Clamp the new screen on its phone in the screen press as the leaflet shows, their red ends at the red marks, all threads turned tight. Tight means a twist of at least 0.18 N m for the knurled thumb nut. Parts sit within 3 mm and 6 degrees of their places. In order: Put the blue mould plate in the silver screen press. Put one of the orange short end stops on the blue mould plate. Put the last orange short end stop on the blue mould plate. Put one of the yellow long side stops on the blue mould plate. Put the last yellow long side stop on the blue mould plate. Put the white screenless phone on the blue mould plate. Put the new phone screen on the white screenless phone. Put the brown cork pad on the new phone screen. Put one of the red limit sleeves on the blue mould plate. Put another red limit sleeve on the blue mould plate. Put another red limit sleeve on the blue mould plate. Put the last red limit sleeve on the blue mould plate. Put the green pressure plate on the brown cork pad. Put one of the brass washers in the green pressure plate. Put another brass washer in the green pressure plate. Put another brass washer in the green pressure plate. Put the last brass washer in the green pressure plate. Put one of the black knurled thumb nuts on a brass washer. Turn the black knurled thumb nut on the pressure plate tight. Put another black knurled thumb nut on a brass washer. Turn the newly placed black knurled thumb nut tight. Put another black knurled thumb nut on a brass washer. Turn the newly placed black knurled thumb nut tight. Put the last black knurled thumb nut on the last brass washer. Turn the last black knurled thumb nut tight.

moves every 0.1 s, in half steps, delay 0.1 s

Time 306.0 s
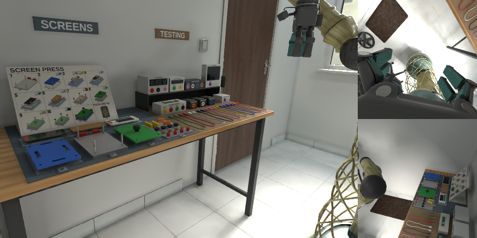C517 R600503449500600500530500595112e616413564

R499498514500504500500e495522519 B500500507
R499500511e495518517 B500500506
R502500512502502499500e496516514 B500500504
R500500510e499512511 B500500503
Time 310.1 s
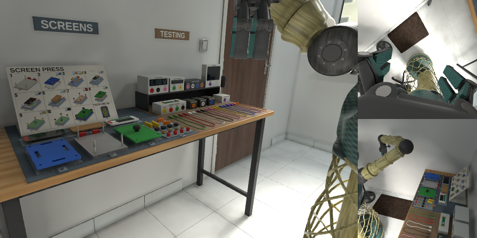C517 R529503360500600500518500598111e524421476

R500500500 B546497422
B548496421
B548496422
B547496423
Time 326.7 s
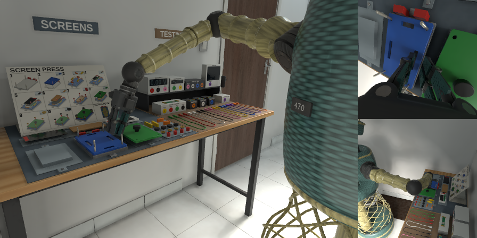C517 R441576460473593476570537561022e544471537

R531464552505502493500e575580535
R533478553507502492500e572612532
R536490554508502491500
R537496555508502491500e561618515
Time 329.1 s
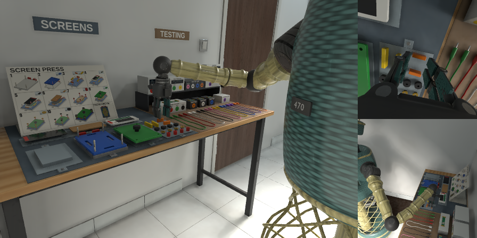C517 R481577520500600500579500561046e598535542

R500514500
R500516500
R500514500
R502508499
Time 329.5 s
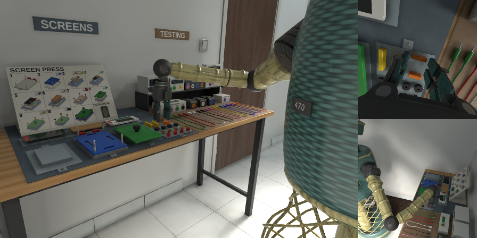C517 R481580520500600500579500561045e598536542

R500502497
hold
R500498497
hold
R500498497502500499478
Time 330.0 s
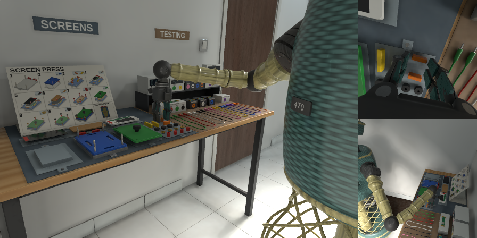C517 R481581520500600499579501561045e599536542

hold
hold
hold
R500498500
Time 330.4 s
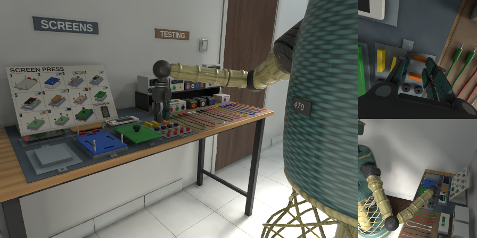C517 R481581520500600500579500561035e598535542

R499484498e499508498
R492470491
R469464468
R445464444
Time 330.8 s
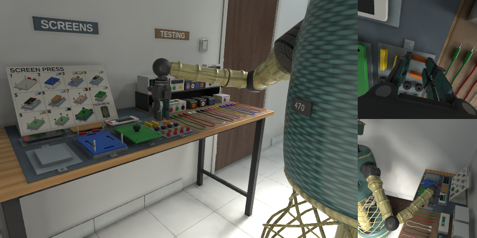C517 R480578519500600500579500561034e597535542

R428468430500498500500
R427476425
R433482430498498501500
R439484434
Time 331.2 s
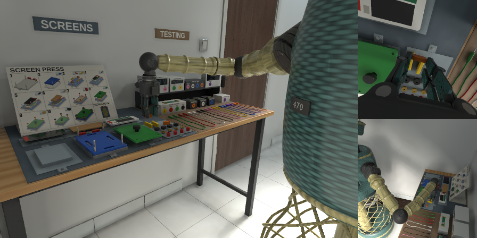C517 R466572507501600501579499562034e578516546

R441484437498498501500
R443484438500498503500e418386481
R442484441500498503500
R441484440498498501500
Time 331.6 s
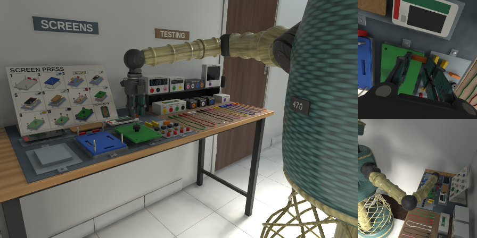C517 R453569494501600501578499563034e558489544

R433486433498498501500
R424484425498496501500
R416486419e395434433
R413494418498498501500e395450428
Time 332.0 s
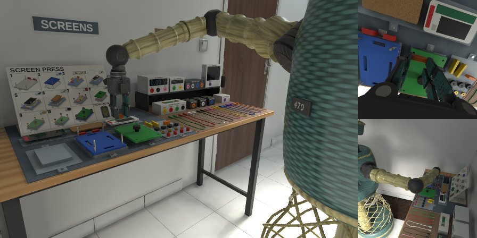C517 R438565479501600501577499564034e536467533

R422510429e404456426
R438524439498498501500
R458536454
R477544475
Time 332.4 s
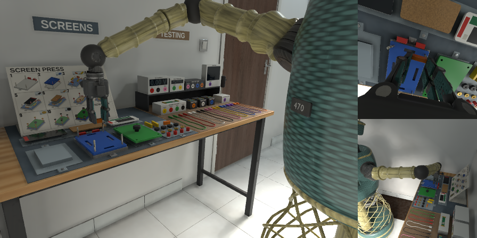C517 R421567464501600501576499565034e515458518

R488540489
R495528494
R497514497
hold
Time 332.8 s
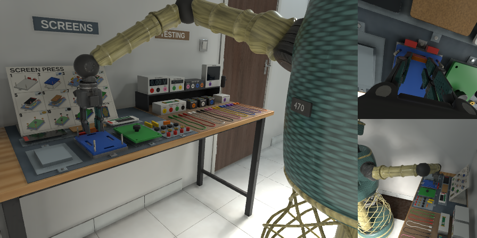C517 R417575461500600500576499566034e508459513

hold
hold
hold
hold
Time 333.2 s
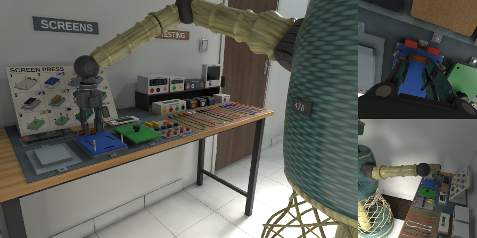C517 R417576461500600500576500566034e508459513

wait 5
R501500502
hold
R503502500
R503504497
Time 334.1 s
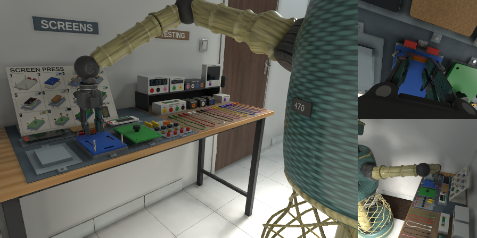C517 R417576461500600500576500566034e508460513

R502508499
R502510499
R500512500
R500508500e501510504
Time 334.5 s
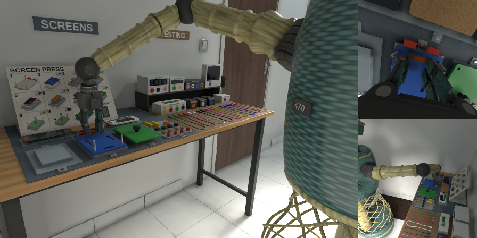C517 R418578461500600500576500566034e507460513

R502504499e502510506
R502504499e498506501
Re500500500
hold
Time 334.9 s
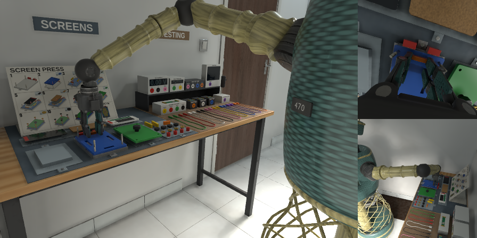C517 R417579461500600500576500566034e507461513

hold
R500500500
hold
hold
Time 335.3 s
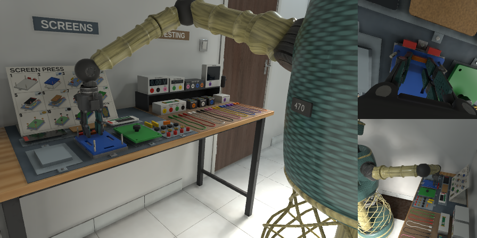C517 R417579461500600500576500566034e507461513

hold
R502500499500500500510
R502500499500500500508
hold
hold
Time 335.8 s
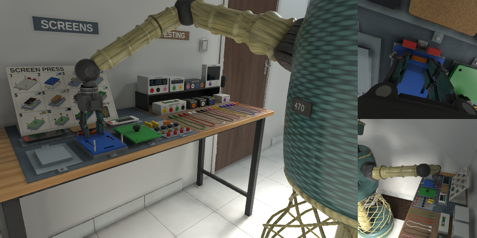C517 R417579461500600500576500566045e507461513

R499496498
R502486499
R504470502
R517450512
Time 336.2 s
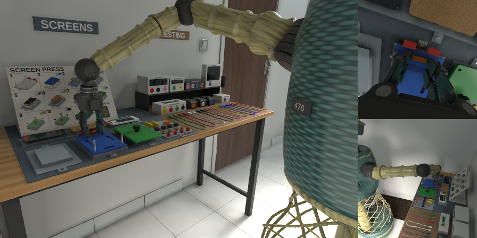C517 R417578461500600500576500566043e508461513

R533436525e554488538
R556454547500502500500e576506559
R577484566500504500500e593524571
R588504573500506500500e604540575
